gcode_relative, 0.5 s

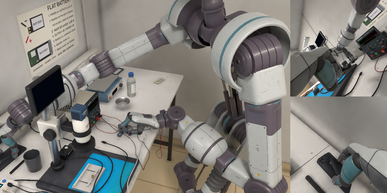R 910 -184 25, 1 0 -100, 90 -43 1, 59, tips 21 19 153, 30 99 155, 6 97 155. L 413 -81 87, 75 -1 -66, -66 10 -74, 0, tips 30 -54 100, 26 -60 154, 8 -55 93. Base. Camera 598 837 872, -26 -81 -53, -95 31 0

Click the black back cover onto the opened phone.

T1 G91 G1 X-0.3 Y0.1 Z14.9 A0.0 B0.0 C0.0 S44.0
